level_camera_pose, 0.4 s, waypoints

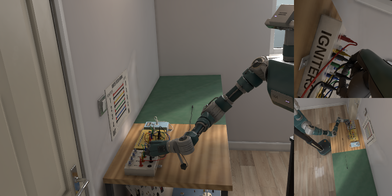R -43 771 1323, -38 35 86, -92 -2 -40, 0, tips 17 35 106, 19 55 108, 7 44 65, -10 43 57, -22 42 52. Base. Camera 851, -3 34 94, 100 8 0
R489693581462535586408498460000t500500500i500500500m500500500r500500500l500500500 B500500500

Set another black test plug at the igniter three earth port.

R489695581462535586408498460000t500503499i501496498l501499501
